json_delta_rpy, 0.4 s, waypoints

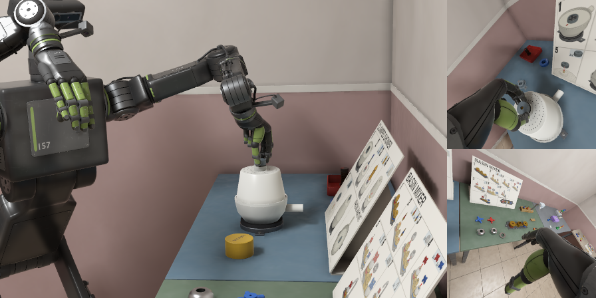R 520 -158 375, 0 0 -100, 100 0 0, 96, tips 15 -12 123, 21 106 124, 4 106 125, -13 107 122, -28 104 102. L 438 397 184, -1 0 -100, 41 -91 0, 21, tips 16 -30 124, 24 -65 125, 6 -67 124, -10 -40 64, -21 -39 57. Base. Camera 1690 -722 586, -76 61 -22, 63 78 -4

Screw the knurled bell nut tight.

{"right": {"position": {"x": -0.4, "y": -0.5, "z": 0.1}, "rotation": {"roll": 0.0, "pitch": -0.1, "yaw": 0.0}}, "left": {"position": {"x": -2.3, "y": 0.8, "z": 0.6}, "rotation": {"roll": -0.2, "pitch": 0.1, "yaw": -45.8}, "grip": 0.05, "thumb": {"thumb_x": 1.8, "thumb_y": -27.7, "thumb_z": -10.9}, "index": {"index_x": -1.9, "index_y": 14.7, "index_z": -4.6}, "middle": {"middle_x": -0.5, "middle_y": 14.5, "middle_z": -5.5}, "ring": {"ring_x": 0.1, "ring_y": 0.1, "ring_z": -4.7}, "little": {"little_x": 0.6, "little_y": 0.0, "little_z": -2.8}}, "base": {"forward": 0.0, "left": -0.1, "turn_left": 0.0}}
